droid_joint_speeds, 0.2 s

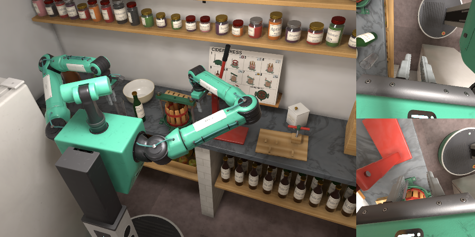R joints 119 57 -112 113 -77 91 -23, 517 -310 263, -2 -8 -100, -97 24 0, 47. L joints 115 35 -72 130 127 -99 4, 317 101 400, 0 -2 -100, -99 14 0, 21. Torso joints 707. Base. Camera -681 -702 1341, 67 31 -67, 32 -94 -11

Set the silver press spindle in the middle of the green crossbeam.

[0.09, 0.60, -0.17, 0.18, -0.29, 0.18, -0.40, 0.58, -0.01, 0.00, 0.00, 0.00, -0.01, 0.00, 0.00, 0.81, 0.003, 0.000, 0.000, 0.00]
